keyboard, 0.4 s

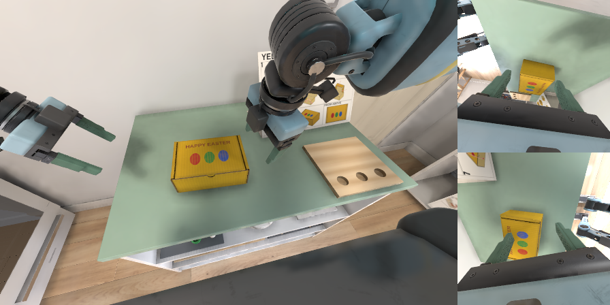R 73 261 252, -6 98 20, 43 20 -88, 86. L -294 276 234, 52 85 10, -16 -1 99, 89. Base. Head -12 50. Camera 452, 0 77 64, 100 0 0

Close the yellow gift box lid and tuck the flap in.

R> d57 r31 w9 k1 q9 l2 z4
